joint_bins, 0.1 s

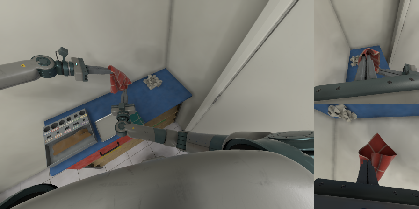R joints 20 -2 -68 91 -68 -77 79, 611 98 1037, 99 -10 -3, 10 99 0, 2. L joints 90 56 -107 103 -36 25 -66, 651 143 1180, 27 -84 -47, -95 -31 1, 3. Torso joints 898. Base. Head -12 58. Camera 123 -11 1608, 51 -11 -85, -21 -98 0

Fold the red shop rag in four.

131 134 131 141 144 129 117 0 128 130 127 129 127 127 129 2 128 128 128 128 128 128
